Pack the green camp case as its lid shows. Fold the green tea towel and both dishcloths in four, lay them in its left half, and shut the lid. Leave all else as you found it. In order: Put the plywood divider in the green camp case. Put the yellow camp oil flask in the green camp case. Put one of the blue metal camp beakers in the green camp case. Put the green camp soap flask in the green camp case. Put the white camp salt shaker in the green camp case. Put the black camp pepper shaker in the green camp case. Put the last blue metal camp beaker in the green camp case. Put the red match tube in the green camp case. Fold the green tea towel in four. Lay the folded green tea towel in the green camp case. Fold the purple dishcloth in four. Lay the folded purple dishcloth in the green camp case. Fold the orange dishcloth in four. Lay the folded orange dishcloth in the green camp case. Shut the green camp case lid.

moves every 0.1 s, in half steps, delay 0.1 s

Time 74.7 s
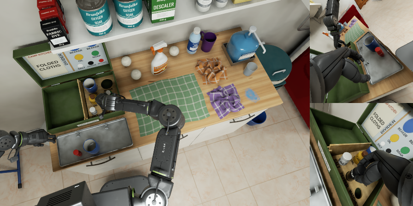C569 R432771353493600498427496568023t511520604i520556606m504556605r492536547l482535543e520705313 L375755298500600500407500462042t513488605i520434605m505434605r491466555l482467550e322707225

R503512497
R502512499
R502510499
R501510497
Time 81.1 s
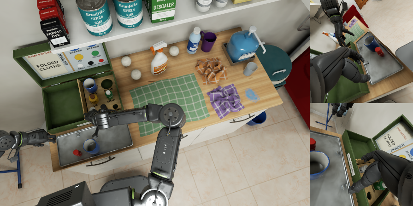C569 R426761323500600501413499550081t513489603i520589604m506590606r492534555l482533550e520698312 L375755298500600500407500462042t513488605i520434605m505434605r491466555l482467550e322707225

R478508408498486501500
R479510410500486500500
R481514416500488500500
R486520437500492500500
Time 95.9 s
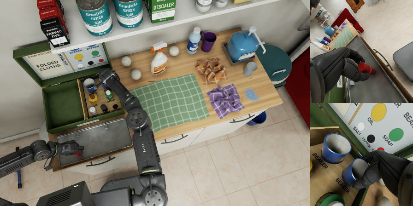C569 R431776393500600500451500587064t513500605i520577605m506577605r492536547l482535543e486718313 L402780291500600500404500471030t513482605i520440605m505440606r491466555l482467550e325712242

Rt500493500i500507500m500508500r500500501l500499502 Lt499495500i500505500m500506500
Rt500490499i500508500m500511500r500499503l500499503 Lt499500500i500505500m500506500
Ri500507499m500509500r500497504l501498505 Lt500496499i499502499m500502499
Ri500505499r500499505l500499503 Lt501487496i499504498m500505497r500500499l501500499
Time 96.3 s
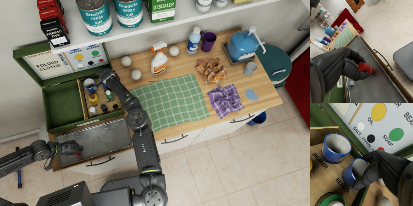C569 R431776393500600500451500587079t513493604i520585605m506585605r492535548l482535544e486718313 L402780291500600500404500471023t512481605i521445606m505445606r491466555l482467550e325712242

Rl500500502 Lt502478493i499507497m500507496r500500497l501500498
Rr500500503l500500501 Lt502477493i499509497m500509496
Rl500500501 Lt502479493i498510497m500510496l501500498
Rr500500502l500500501 Lt502480494r500500498l501500498
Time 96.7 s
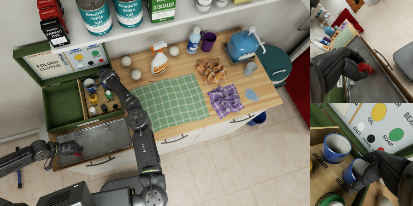C569 R431776393500600500451500587081t513490603i520589604m506589605r492534553l482534548e486718313 L402780291500600500404500471020t513478604i520445605m505445605r491466553l482467548e325712242

Rl500500501 Lr500500498
Lr500500498l500500498
hold
Rl501500501 Lr500500498l500500498
hold
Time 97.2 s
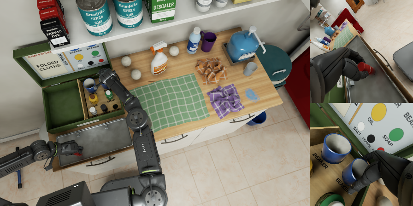C569 R431776393500600500451500587081t513490603i520589605m506589605r492534555l482533549e486718313 L402780291500600500404500471020t513478604i520445605m505445605r492466550l482467545e325712242

hold
R503482495l500499501 L501488497r500499498l500499499
R503466495 L501476497
R504444494 L503460497
R506434494 L504452499
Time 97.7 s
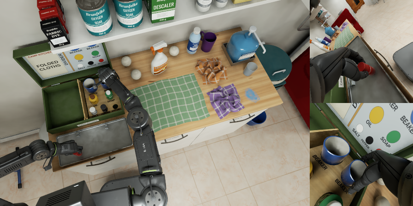C569 R431772393500600500451500587081t513490603i520589605m506589605r492534555l482533550e487717313 L402777291500600500404500471020t513478604i520445605m505445605r492465548l482466543e324712241

R516430491502500499500 L504446499
R527436487 L503444503
R546450481500498500500 L509444514500494500500
R560462476500496500500 L516444529500484500500
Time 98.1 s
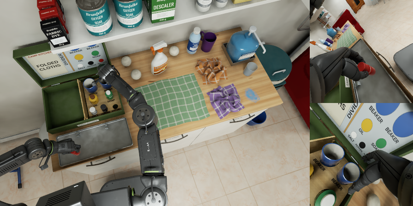C569 R434761392500600501451499587081t513490603i520589605m506589605r492534555l482533551e493710315 L402768291500600500405500470020t513478604i520445605m505445605r492465548l482466543e324709240

R569472473e584470500 L527448550500474500500
R571478472498496501500 L533452569500464500500
R571480472498496501500 L539458582500460500500e531470574
R571480472 L545464584500458500500e536468579
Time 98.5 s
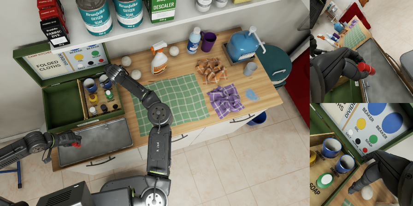C569 R445756388500600501449499586081t513490603i520589605m506589605r492534555l482533551e508704315 L406759301500600500411500455020t513478604i520445605m505445605r492465548l482466543e326706246

R571478472500496500500 L555474585500460500500
R570480471 L565484584502462499500
R570482469 L574494583503464501500
R569486467498498501500 L578500584503466501500
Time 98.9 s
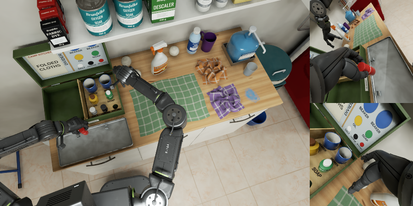C569 R457753383500600501448499585081t513490603i520589605m506589605r492534555l482533551e523702312 L416755316500600499424499435020t513478604i520445605m505445605r492465548l482466543e334701260

R568490463 L578500584502466499500
R565492462e562492471 L578500584502466499500e586494583
R565494460 L577500582502466499500
R565494460 L577502582503466501500
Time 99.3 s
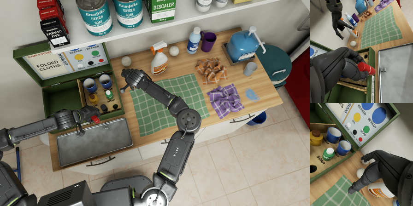C569 R469751378499600501447499585081t513490603i520589605m506589605r492534555l482533551e535701307 L429755331500600499439499421020t513478604i520445605m505445605r492465548l482466543e347699276

R565494460 L576502583503466501500
R565494460 L573504581503466501500
R564494458 L564514574504468499500
R562494459 L549526566504472499500
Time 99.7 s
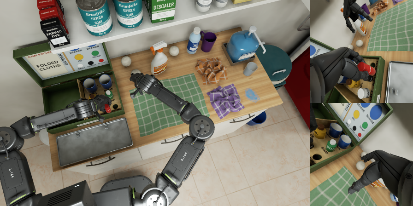C569 R481750371499600501447499585081t513490603i520589605m506589605r492534555l482533551e547700300 L442755346499600499456498410020t513478604i520445605m505445605r492465548l482466543e364699288

R562494459 L526540548502480499500e558522523
R561494461 L509548533502488499500
R555494463 L496548520502492499500
R548494467 L494546513
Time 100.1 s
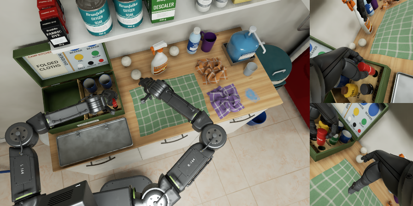C569 R492750364499600501447499585081t513490603i520589605m506589605r492534555l482533551e557701292 L448762355500600499467499406020t513478604i520445605m505445605r492465548l482466543e376703293

R537496473 L493536511503496501500
R529496480 L494526506
R517498488 L497514503t501480494i499509498r500499499l500499499
hold
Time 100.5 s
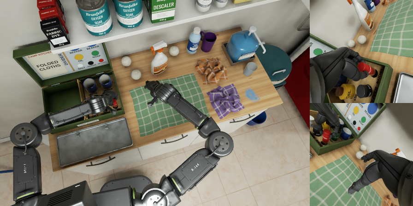C569 R499749360499600501447499585081t513490603i520589605m506589605r492534555l482533551e562703286 L447768357499600500469500405020t513478604i520445605m505445605r492465548l482466543e377707294

R499498496
hold
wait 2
L497498497
R495498497 L494498496
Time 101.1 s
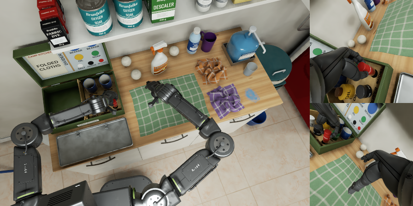C569 R499749360500600500447500585081t513490603i520589605m506589605r492534555l482533551e563703285 L447769357499600500469500405020t513478604i520445605m506445605r492464547l482465542e378708294

hold
hold
hold
hold
L499498496499498498500
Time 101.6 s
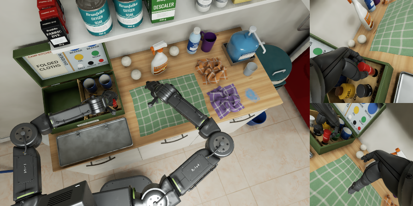C569 R499749360500600500447500585081t513490603i520589605m506589605r492534555l482533551e563703285 L446769357499600500469500405020t513478604i520445605m506445605r492464547l482465542e377708294

R497498499 L497500497
L497502497497500497500
L497504499494500496500
L497504499494500496500
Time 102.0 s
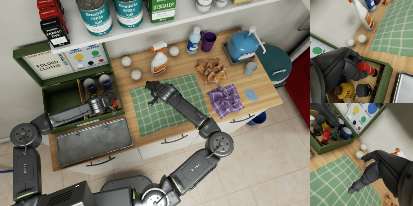C569 R499749360500600500447500585081t513490603i520589605m506589605r492534555l482533551e563703285 L446769357501600499469499405020t513478604i520445605m506445605r492464547l482465542e377708294

L497506497
R499498496 L497506497497500499500
L497508497
L497510497499500498500
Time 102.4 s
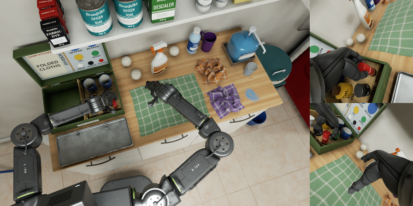C569 R499749360500600500447500585081t513490603i520589605m506589605r492534555l482533551e563703285 L446771357502600496469497405020t513478604i520445605m506445605r492464547l482465542e377709294

L499512496
L499512496
L499512498
L499510498
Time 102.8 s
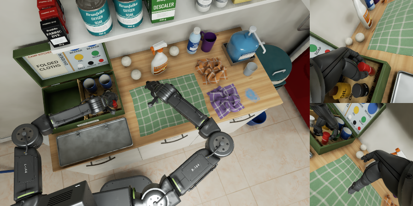C569 R499749360500600500447500585081t513490603i520589605m506589605r492534555l482533551e563703285 L446773357503600496469497405020t513478604i520445605m506445605r492464547l482465542e377711294

L499510498
L497510497
L497512497
L497512497
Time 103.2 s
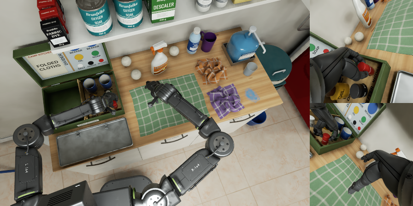C569 R499749360500600500447500585081t513490603i520589605m506589605r492534555l482533551e563703285 L446775357503600496469497405020t513478604i520445605m506445605r492464547l482465542e377712294

L499512496
L499510496
L499510496
L497510499
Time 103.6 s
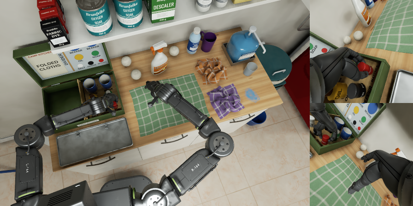C569 R499749360500600500447500585081t513490603i520589605m506589605r492534555l482533551e563703285 L446777357503600496469497405020t513478604i520445605m506445605r492464547l482465542e377713294

L497510499
L499508498
L499506496
hold
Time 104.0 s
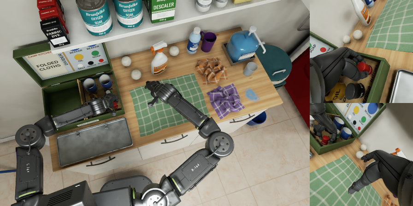C569 R499749360500600500447500585081t513490603i520589605m506589605r492534555l482533551e563703285 L446779357503600496469497405020t513478604i520445605m506445605r492464547l482465542e378715294

hold
Lt501489497i499505499m499506498
Lt500499500i500501500m500501500
Lt500501500i500499500m500499500
Lt500501500i500498500m501498500
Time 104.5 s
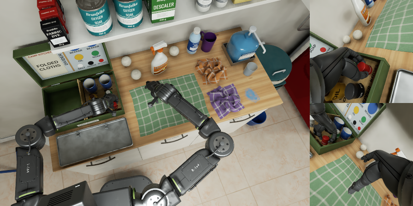C569 R499749360500600500447500585081t513490603i520589605m506589605r492534555l482533551e563703285 L446779357503600496469497405021t513478604i520445605m505445605r492464547l482465542e378715294

Lt500502500i500497500m500497500
Lt500502500i500497500m500497500
Lt500507500i500493500m500492500r500501502l500501502
Lt500506500r500501505
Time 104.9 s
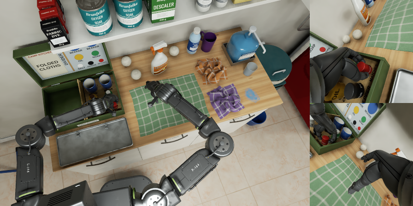C569 R499749360500600500447500585081t513490603i520589605m506589605r492534555l482533551e563703285 L446780357503600496469497405026t513481605i520442605m505442605r492464547l482465542e378715294

Lt500504500r500501505l500501505
Ll500501503
hold
Lr500500502l500500501
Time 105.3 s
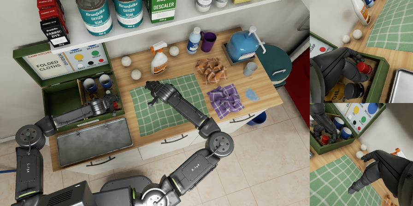C569 R499749360500600500447500585081t513490603i520589605m506589605r492534555l482533551e563703285 L446780357503600496469497405038t512486605i520436605m506435605r492466552l482467547e378715294

Ll501500501
hold
Lr500500502l501501502
Ll500500501
Ll500500502
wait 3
L499492496
L499476496503500501500e503482503
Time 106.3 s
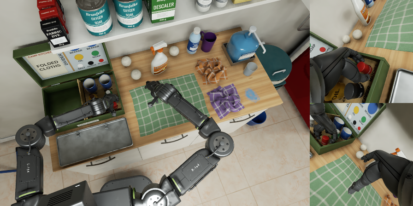C569 R499749360500600500447500585081t513490603i520589605m506589605r492534555l482533551e563703285 L446780357503600496469497405038t512486605i520436605m506435605r492466555l482467550e378715294

Re497494503 L499456496505500503500e501468502
L498438494506500506500
L496428489506498504500
L493426479503494503500
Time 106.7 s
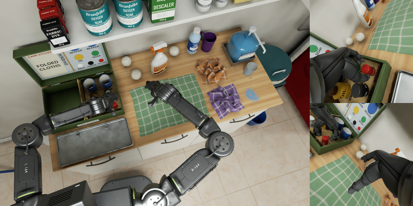C569 R499749360499600500447500585081t513490603i520589605m506589605r492534555l482533551e563702285 L446772357501600499470499405038t512486605i520436605m506435605r492466555l482467550e377710294

L491430471503490501500
L489438468501490502500
L490448470500490500500
L492460475
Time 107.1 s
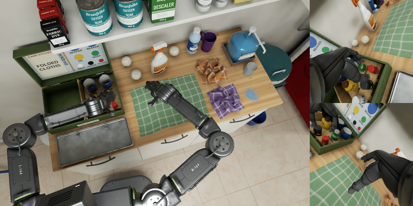C569 R499749360500600500447500585081t513490603i520589605m506589605r492534555l482533551e563702285 L445760352500600501475500403038t512486605i520436605m506435605r492466555l482467550e374703293

L494474483500494500500
L497486490
hold
hold
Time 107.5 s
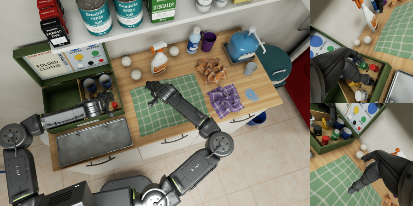C569 R499749360500600500447500585081t513490603i520589605m506589605r492534555l482533551e563702285 L444756350500600500478500402038t512486605i520436605m506435605r492466555l482467550e372700292

hold
B500497500
B500491501
B499483503
B499475504
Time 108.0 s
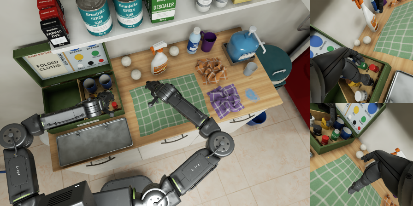C569 R499749360500600500447500585081t513490603i520589605m506589605r492534555l482533551e564702286 L445756350500600500478500402038t512486605i520436605m506435605r492466555l482467550e374700292

R506500498500500500500 B499468505
R506500498 B499461505
B498455506
B498451507
